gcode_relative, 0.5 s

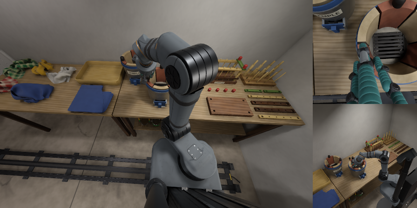R 536 261 252, 49 8 -87, 58 -78 25, 35. Base. Camera 10 173 724, 54 3 -84, 6 -100 0

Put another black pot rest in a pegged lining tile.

G91 G1 X0.2 Y-0.6 Z-12.7 A0.0 B0.0 C0.0 S0.4
